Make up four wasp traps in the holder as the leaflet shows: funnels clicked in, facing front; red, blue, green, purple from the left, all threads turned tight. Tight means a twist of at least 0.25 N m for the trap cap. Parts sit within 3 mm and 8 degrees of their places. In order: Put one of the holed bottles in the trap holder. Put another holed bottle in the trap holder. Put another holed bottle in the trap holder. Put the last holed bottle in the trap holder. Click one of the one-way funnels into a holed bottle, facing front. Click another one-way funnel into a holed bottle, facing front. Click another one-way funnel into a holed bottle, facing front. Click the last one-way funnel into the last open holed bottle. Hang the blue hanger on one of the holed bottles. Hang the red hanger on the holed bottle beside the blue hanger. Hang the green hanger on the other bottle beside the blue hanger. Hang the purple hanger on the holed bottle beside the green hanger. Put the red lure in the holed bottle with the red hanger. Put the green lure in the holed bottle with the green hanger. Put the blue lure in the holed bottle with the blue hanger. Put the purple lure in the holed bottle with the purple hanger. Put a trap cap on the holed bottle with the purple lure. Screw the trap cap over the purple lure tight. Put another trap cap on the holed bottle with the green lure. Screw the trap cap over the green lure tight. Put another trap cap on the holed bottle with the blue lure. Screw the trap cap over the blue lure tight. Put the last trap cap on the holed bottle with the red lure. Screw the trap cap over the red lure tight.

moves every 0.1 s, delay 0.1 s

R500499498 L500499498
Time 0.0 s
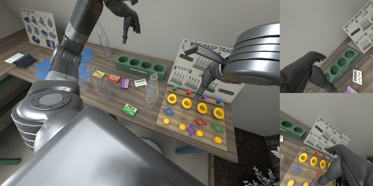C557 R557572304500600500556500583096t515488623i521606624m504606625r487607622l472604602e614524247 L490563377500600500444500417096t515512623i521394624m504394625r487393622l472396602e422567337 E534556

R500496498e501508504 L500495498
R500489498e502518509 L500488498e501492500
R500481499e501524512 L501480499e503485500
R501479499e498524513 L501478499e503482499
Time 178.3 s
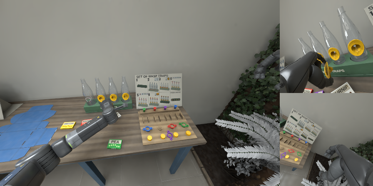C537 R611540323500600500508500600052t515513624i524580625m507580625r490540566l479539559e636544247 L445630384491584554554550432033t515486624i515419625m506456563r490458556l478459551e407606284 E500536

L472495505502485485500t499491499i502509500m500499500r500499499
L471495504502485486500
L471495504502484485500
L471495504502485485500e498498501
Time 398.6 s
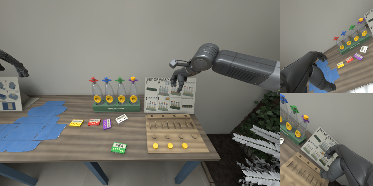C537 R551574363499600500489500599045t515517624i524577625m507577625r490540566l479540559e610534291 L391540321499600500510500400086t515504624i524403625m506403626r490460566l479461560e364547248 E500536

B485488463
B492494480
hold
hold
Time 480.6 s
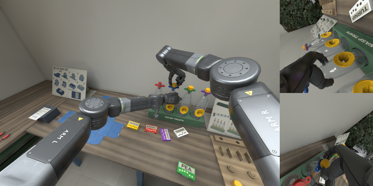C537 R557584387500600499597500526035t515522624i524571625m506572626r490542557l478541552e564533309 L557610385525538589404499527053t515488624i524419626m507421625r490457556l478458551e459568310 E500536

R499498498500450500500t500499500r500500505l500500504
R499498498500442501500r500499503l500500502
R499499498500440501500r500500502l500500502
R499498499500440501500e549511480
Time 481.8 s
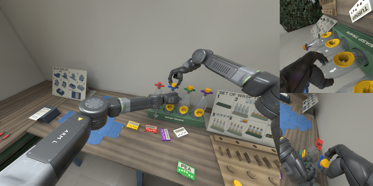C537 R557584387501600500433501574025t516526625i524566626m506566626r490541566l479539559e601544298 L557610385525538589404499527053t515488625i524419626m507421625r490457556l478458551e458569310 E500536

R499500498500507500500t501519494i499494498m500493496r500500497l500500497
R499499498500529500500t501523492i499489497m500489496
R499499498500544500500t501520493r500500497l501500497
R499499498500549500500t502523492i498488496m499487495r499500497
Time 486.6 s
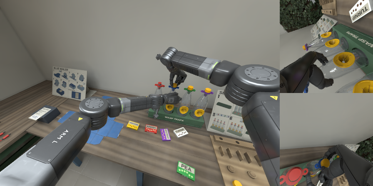C537 R557584387500600499586500551023t515528624i524565625m507567625r490543556l478542551e579537307 L557610385525538589404499527053t514488624i523419625m507421625r490457556l478458551e458568310 E500536

R499498499
hold
R499498499
Rt501510498i499496499m499495498
R500498498501502500500t500502500i500499500m500499500
R500498498501503500500t500499500i500501500m500501500
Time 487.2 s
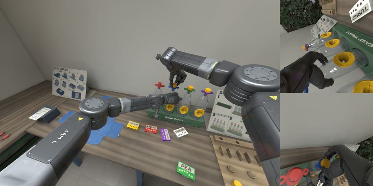C537 R557584387500600499586500551024t515528624i524565625m506567625r490543556l478542551e578537307 L557610385525538589404499527053t515488624i523419625m507421625r490457556l478458551e458568310 E500536

R500498498501504500500t500499500i500502500m501502500
R500498499500495500500t500499500i500502500m500502500
R499498499500474500500t500498500i500503500m500503500e525496491
R500498499500454500500t500495500i500505500m500504500r500498502l500499502
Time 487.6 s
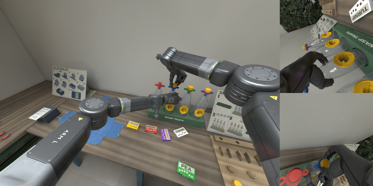C537 R557584387500600500585500553029t515525624i524568625m507570625r490543556l478542551e579537307 L557610385525538589404499527053t515488624i523419625m507421625r490457556l478458551e459568310 E500536

R500498498500443500500t500494500r500499504l500499503
R500499498500441500500t500496500i500503500r500497505l501498506e546509479
R499499498500442500500t500499500r500499506l500499504
R498499499500443501500m499501500l500500503
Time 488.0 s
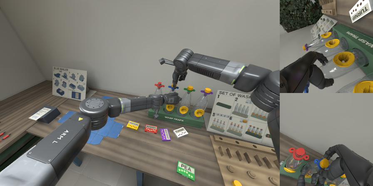C537 R557584387500600499530500595038t515520624i524573625m507573625r490540560l478540555e595538301 L557611385525538589404499527053t515488625i523419625m507421625r490457556l478458551e458568310 E500536

R497499499501445501500r500501503l500500502
R498499499501448501500t500502500i499499500m500499500r500500503l501499503
R499498499501451501500t500508500i499494500m500493500e499516504
R499498499500451501500t500512500i500489500m500488500
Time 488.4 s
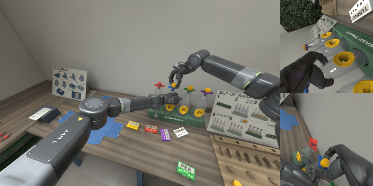C537 R557584387500600499461501592036t515521624i524572625m506573625r490540565l479539559e603544297 L557610385525538589404499527053t515488625i523419625m507421625r490457556l478458551e458568310 E500536

R498498499501459500500t500503500i500497500m500497500
R498499499501477500500t501508498i500497499m500498499r500500499l500500499
R499499499501501500500t502518494i499494498m500495497r500500497l500500497 Lt502468493
R500499498500525500500t502525491i498489497m500490496
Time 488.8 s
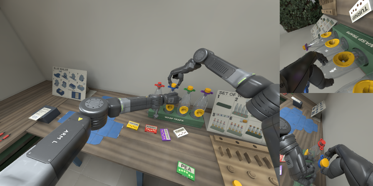C537 R557584387500600500426500568025t515528624i524568625m506567625r490540565l479539559e599548300 L557610385525538589404499527053t515488625i523419625m506421625r490457556l478458551e458569310 E500536

R500499498500541499500t502522492r500500497l501501497e514484488
R499499498500549499500t502522492i498487496m499488495r500500497
R498499499500550500500l501501498
R497499499500552500500m499488496r500500497l500500498
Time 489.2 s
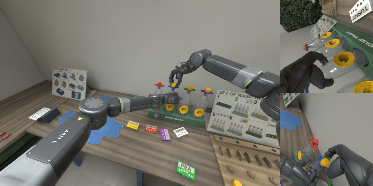C537 R557584387500600499469501595022t514529624i524567625m506567624r490540561l479540555e603543297 L557610385525538589404499527053t515488624i523419625m506421625r490457556l478458551e458568311 E500536

R498499500500555500500t504523492l500500498
R498499499500557500500r500501497l500500498e469484515
R499499499501557500500
R499499499501557499500m500489496l500501498
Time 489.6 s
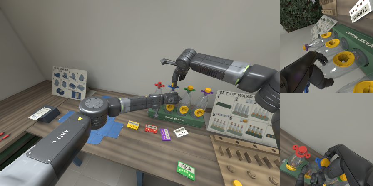C537 R557584387499600500538501593022t514529624i524567625m505566625r491541558l479540553e597537299 L557610385525538589404500527053t515488624i523419625m507421625r490457556l478458551e458568310 E500536

R499498499500556499500r499501499
R498498498500541500500e457500517
hold
Rr500501499
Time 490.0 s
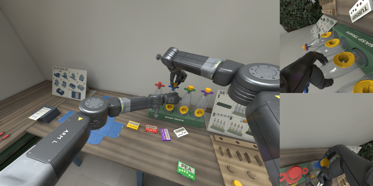C537 R557584387500600500585500553022t514529624i524567625m506566625r490542557l478541551e581536306 L557610385525538589404499527053t514488624i523419625m507421625r490457556l478458551e459568310 E500536

R500499498
R500499498500500500500
hold
hold
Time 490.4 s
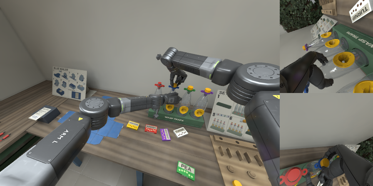C537 R557584387500600501586500552022t514529624i524567625m506566625r490542556l478541551e579535307 L557610385525538589404499527053t514488624i523419625m507421625r490457556l478458551e458568310 E500536

Rt502514496i499492498m500493498
R499498499499499499500t500502500i500499500m500499500
Rt500499500i500501500m500501500
R499499499499495500500t500499500i500502500m500502500
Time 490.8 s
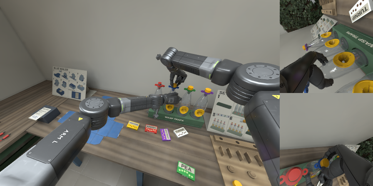C537 R557584387500600500585500552025t514527624i524567625m506567625r490542556l478541551e579535307 L557610385525538589404499527053t514488624i523419625m507421625r490457556l478458551e458568310 E500536

R499499499500477500500t500499500i500502500m500502500
R499499499500456500500t500498500i500503500m500502500
R500498498500442500500t500493500i500505500m500505500r500499502l500499502e552503478
R500498498500439501500t501494500r500499504l500499503
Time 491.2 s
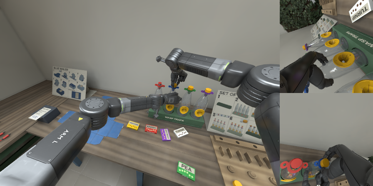C537 R557584387501600499562500579030t514525624i524570625m506570625r490542556l478541551e586536304 L558610385525538589404499527053t514488624i523419625m507421625r490457556l478458551e459568310 E500536

R499498498501441501500i500502500m501503500r500499503
R498498499501444501500r500499506l501499505
R498498499501446501500e518516492
R498498500501449501500r500500504l500499504
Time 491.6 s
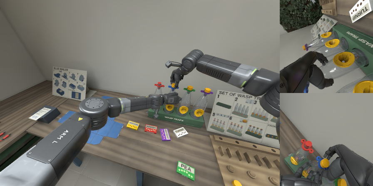C537 R557584387501600499491501600038t515520624i524573625m506573625r490540562l479539556e601540297 L557610385525538589404499527053t514488624i523419625m507421625r490457556l478458551e458569310 E500536

R499498499501455501500r500500502l500500502
R499498499501471500500r500500502l500500502
hold
hold
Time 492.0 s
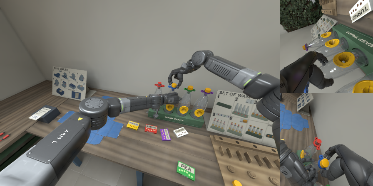C537 R557584387500600500444500583039t515520624i524573625m507573625r490540566l479539559e603545297 L557610385525538589404499527053t514488624i523419625m507421625r490457556l478458551e458568310 E500536

hold
hold
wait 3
R499499498
R499500498
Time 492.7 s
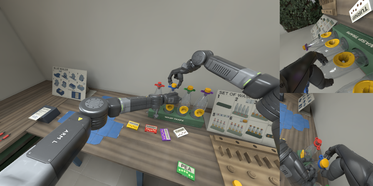C537 R557584387500600501444500583039t515520624i524573625m507573625r490540566l479539560e603546297 L557610385525538589404499527053t515488624i523419625m507421625r490457556l478458551e458568310 E500536

hold
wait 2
R499498498
R499497498499500501500t500503500i500498500m500497500
Rt500508500i500492500m500492500
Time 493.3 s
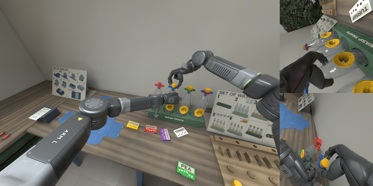C537 R557584387500600500444500583039t515520624i524573625m507573625r490540566l479539560e603546297 L557610385525538589404499527053t515488624i523419625m507421625r490457556l478458551e458568310 E500536

Rt500512500i500489500m500488500
Rt500502500i500499500m500499500
Rt501512497i499496499m499496498r500500498l500500498
Rt503525491i498490497m499490495r500500497l501500497
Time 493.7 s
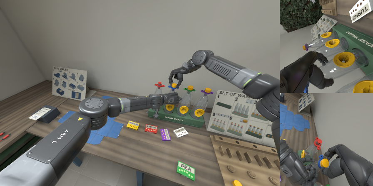C537 R557584387499600500444500583026t515526625i524567625m507566626r490540566l479539560e603546297 L557610385525538589404499527053t514488624i523419625m507421625r490457556l478458551e458568310 E500536

Rt504532487i498485495m499484493
Ri498485495r500500497l501501497
Rt504531487i497482494m500482492r500500497
Rm500482493l500500498
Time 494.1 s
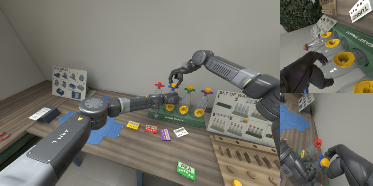C537 R557584387500600500444500583022t515530623i524567625m506566625r490540563l479539556e603546297 L557610385525538589404500527053t515488624i523419625m506421625r490457556l478458551e458568310 E500536

Rr500500497l500500498
Rm499483493l500500498
R499498499500504499500
R499499499501510499500r500501498l500501498
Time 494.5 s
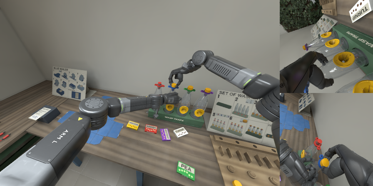C537 R557584387499600500444500583022t515529624i523566625m506566625r490540559l479540554e603546297 L557610385525538589404500527053t515488624i523419625m506421625r490457556l478458551e458568310 E500536

R499499498501516499500
R499499498501518500500
R499498498500518500500r499501499l500501499
R499499499500518500500
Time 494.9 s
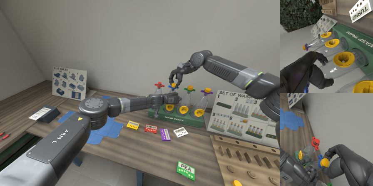C537 R557584387500600500459500591022t515529624i523566625m506566625r490541557l478541552e604544296 L557610385525538589404499527053t515488624i523419625m506421625r490457556l478458551e458568310 E500536

R499499499500519499500e496490501
R498499499500519500500r500501499
R499498499500518500500
R499498498500518500500
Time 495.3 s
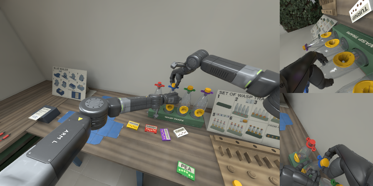C537 R557584387500600500482500598022t515529624i523566625m506566625r490542557l478542551e603541296 L557610385525538589404499527053t515488624i523419625m507421625r490457556l478458551e458568310 E500536

R499498498500518499500
R498499498500518499500
R499499499500518500500
R499499499500518500500e489494506
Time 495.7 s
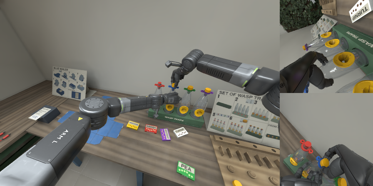C537 R557584387501600500505500600022t515529624i523566625m506566625r490543556l478542551e601539297 L557610385525538589404499527053t514488624i523419625m507421625r490457556l478458551e458568310 E500536

R499499499500519500500
R499498499500519500500
R499498498500519500500
R499498498500518499500
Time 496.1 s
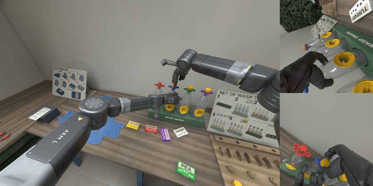C537 R557584387500600500529500596022t513529624i523566625m506566625r490543556l478542551e597537299 L557610385525538589404499527053t514488624i523419625m507421625r490457556l478458551e458568310 E500536

R499499499500518499500
R499499499500518500500e483495508
R499499499500519500500 Lt505468493i499517497
R499498498500519500500
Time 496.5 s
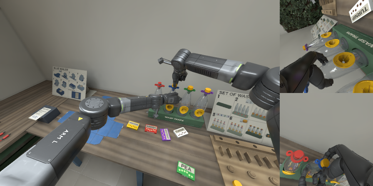C537 R557584387500600500551500586021t510529623i524565625m506566625r490543556l478542551e592535301 L557610385525538589404499527052t513488624i523419625m507421625r490457556l478458551e458568310 E500536

R498498498499516500500t510531487i498485495
R499499498499512500500
R499499499500508500500t512532487
R499499498500507499500
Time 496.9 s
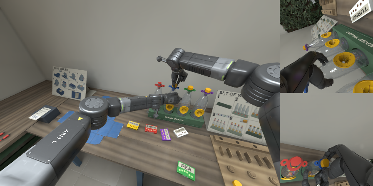C537 R557584387500600500567500574021t510530623i525565625m506566625r490543556l478542551e587534303 L557610385525538589404499527052t514488624i524419625m507421625r490457556l478458551e458568310 E500536

R499498498500506499500
R498498498500506500500
R499498499500506500500 Lt506468493m499514497
R499499499500507500500
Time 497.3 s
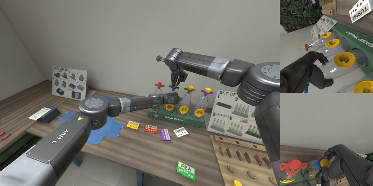C537 R557584387500600500573500568021t512529624i525565625m506566625r490543556l478542551e585534304 L557610385525538589404499527053t514488624i524419625m507421625r490457556l478458551e458568310 E500536

R499498499500507500500t511532486i496484494
R499498499500506500500
R499498499500506500500
R499498498500507500500
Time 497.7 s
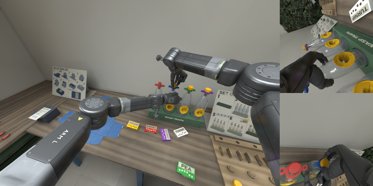C537 R557584387500600500578500562022t514529624i524565625m506566625r490543556l478542551e583535305 L557610385525538589404499527054t515489625i524418625m507420626r490457556l478458551e458568310 E500536

R499498498500507500500
R499498498500507500500
R499498499500506500500
R499498499500506500500
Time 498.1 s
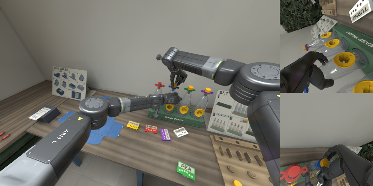C537 R557584387500600500583500556022t513529624i524566625m506566625r490543556l478542551e581535306 L557610385525538589404499528056t515490624i524418625m507420626r490457556l478458551e458568310 E500536

R499498499500507500500
R499498498500507499500
R499498498500507499500
R499498498500507500500t513532486
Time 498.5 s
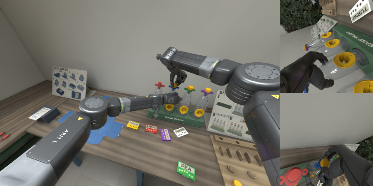C537 R557584387500600500587500549022t512529624i524566625m506566625r490543556l478542551e578535307 L557610385525538589404499528057t514491624i524418625m507420626r490457556l478458551e458568310 E500536

R499498498500507500500
R499498499500507500500
R499498499500507500500
R499499498500500500500 L499498499500500500500
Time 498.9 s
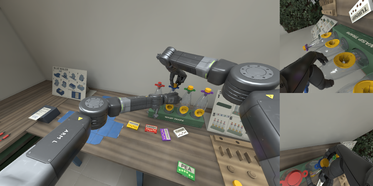C537 R557584387500600500591500542021t511529624i524565625m506566625r490543556l478542551e575536308 L557610385526538589404499528057t514491624i524418625m507419626r490457556l478458551e458568310 E500536

hold
R499498498
hold
L499499499
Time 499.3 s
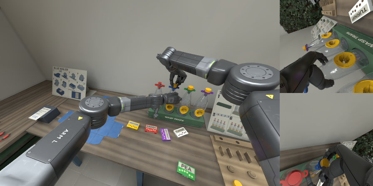C537 R557584387500600500590500543022t513529624i524565625m506566625r490543556l478542551e576536308 L557610385526538589404499529057t515491625i524418625m507419626r490457556l478458551e459567310 E500536

R499499499500500500500
R499499498500496500500
R499498498500491500500t512533486m499483492
R499498498500487500500
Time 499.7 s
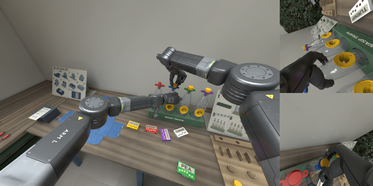C537 R557584387500600499589500545022t514529624i524566625m506565625r490543556l478542551e577536307 L558610385526538589404499529057t515491625i524417625m507419626r490457556l478458551e459567310 E500536

R499498499500486500500t510529489i497485495m500486494
R499498499501490500500t504512497i499493498m500495498
R499498499501495500500t498500500i501500500m501501501
R498498499500498500500t498499500i500501500m500502501
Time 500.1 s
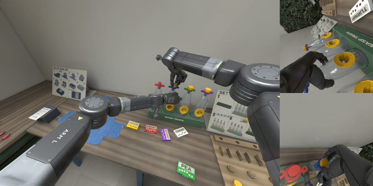C537 R557584387500600500581500559022t516528624i524567625m506564625r490543556l478542551e582536306 L557610385526538589404499528057t515491625i524417625m506420626r490457556l478458551e458567310 E500536

R498499499500497500500t498499499i500501500m500503500
R499499499500483500500t499499500i499502500m500503500
R500499498500465500500t500496500i500504500m500505500r500500501e533500486
R501498498500451500500t500493500i500507500m500506500r500498503l500500503
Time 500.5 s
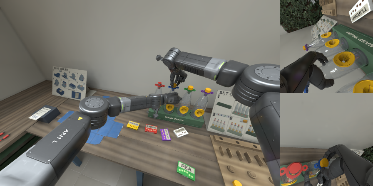C537 R557584387500600500575500566028t514526624i524569625m506568625r490543556l478542551e584536305 L557610385526538589404499528055t516489624i524419625m506421626r490457556l478458551e459568310 E500536

R500499498500446500500t501495500i500505500r500498506l500499503
R499499499500445501500i500501500r500499504l501498506e535513483
R498499499500446501500l500499503
R498498499501461501500r500500502l500500503
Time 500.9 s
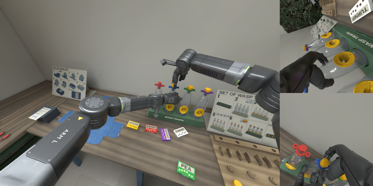C537 R557584387500600499519501598039t515520624i524575625m506573625r490541561l478540555e599538298 L557610385525538589404499528053t516489624i524419625m506421626r490457556l478458551e458567311 E500536

Rl500500502
R498498499501495500500r500500502
Rr500500502
R499498499r500500502l501500501
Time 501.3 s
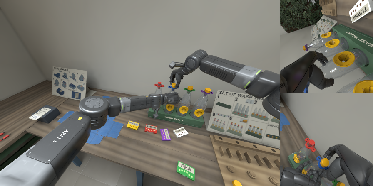C537 R557584387500600500485500599039t515520624i524573625m506574625r490541563l478540558e603541296 L557610385526538589404499528053t516489624i524419625m506421626r490457556l478458551e458568311 E500536

Rr500500502
Rl500499501
Rl500499501
hold
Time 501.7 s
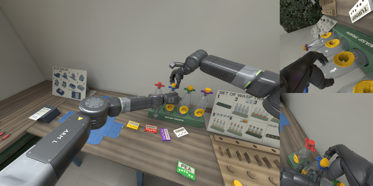C537 R557584387500600500484500599039t515520624i524573625m506574625r490541566l479539559e603542296 L557610385526538589404499528053t516488624i524419625m506421626r490457556l478458551e458568311 E500536

Lt502467493i498517497m500514496
R498499500
R498499501t500504500i500496500m501496500
Rt500510500i500491500m501490500
